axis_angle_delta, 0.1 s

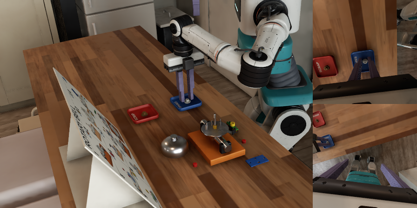R 304 19 1166, 0 0 -100, 0 -100 0, 128. L 352 317 938, 0 0 -100, -90 -43 0, 23. Base. Camera 310 1528 1616, 11 -86 -50, -99 -7 -9

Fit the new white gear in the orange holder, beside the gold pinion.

right position: 0.0 0.0 0.0
left position: 0.0 0.0 0.0; gripper: 0.0
base: 0.0 0.0 0.0
